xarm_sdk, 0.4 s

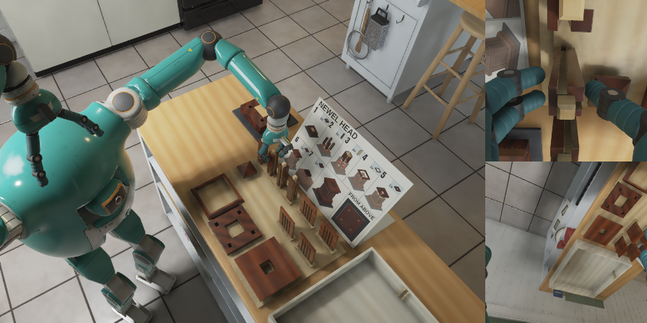R 209 -54 566, 26 0 -96, 0 100 0, 126, tips 0 -75 146, 12 74 147, -12 74 147. L 443 460 130, 0 -1 -100, -49 -87 1, 33, tips 0 25 146, 12 -26 146, -12 -26 146. Base. Camera 763 -301 1194, -30 52 -80, 87 50 0
right.set_servo_cartesian([209.0, -53.9, 565.8, 179.8, 15.2, 179.9])
right.set_gripper_position(850)
right.move_thumb(0.0, -74.9, 145.6)
right.move_index(11.5, 73.6, 146.7)
right.move_middle(-11.5, 73.6, 146.7)
left.set_servo_cartesian([443.1, 459.7, 129.5, 179.5, 0.0, -29.6])
left.set_gripper_position(224)
left.move_thumb(0.0, 24.6, 145.6)
left.move_index(11.5, -25.7, 146.3)
left.move_middle(-11.5, -25.7, 146.3)
base.move(0.0, 0.0, 0.0)

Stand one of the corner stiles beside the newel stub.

right.set_servo_cartesian([208.8, -53.9, 565.7, 179.8, 15.2, 179.9])
left.set_servo_cartesian([442.8, 459.7, 127.5, 179.5, -0.1, -29.6])
left.set_gripper_position(117)
left.move_thumb(0.0, 15.2, 145.6)
left.move_index(11.5, -18.3, 146.3)
left.move_middle(-11.5, -18.3, 146.3)
